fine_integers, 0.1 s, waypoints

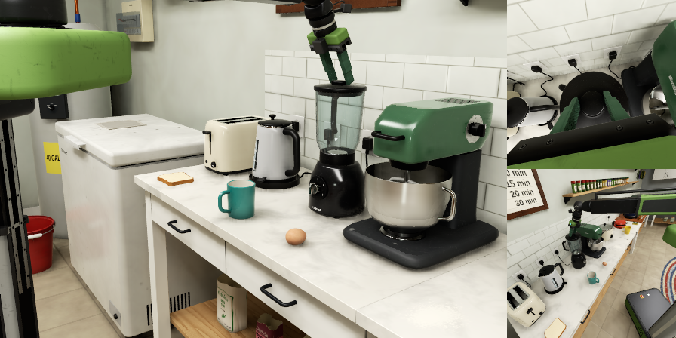R 507 778 389, 31 34 -89, 75 -66 0, 51. Camera 534 -661 506, -18 95 -26, 98 19 0
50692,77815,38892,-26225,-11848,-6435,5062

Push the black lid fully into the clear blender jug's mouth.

50705,77751,38892,-26225,-11869,-6380,6762
